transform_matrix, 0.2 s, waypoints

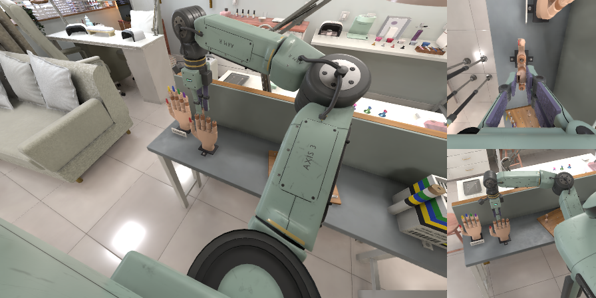R 671 284 221, 0 0 -100, 100 -9 0, 16. Base. Camera 229 28 565, 62 23 -75, 35 -93 0
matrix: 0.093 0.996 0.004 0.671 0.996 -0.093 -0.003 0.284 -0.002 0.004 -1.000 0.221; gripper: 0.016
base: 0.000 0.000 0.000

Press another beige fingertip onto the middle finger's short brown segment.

matrix: 0.094 0.996 0.004 0.671 0.996 -0.094 -0.002 0.284 -0.002 0.004 -1.000 0.212; gripper: 0.008
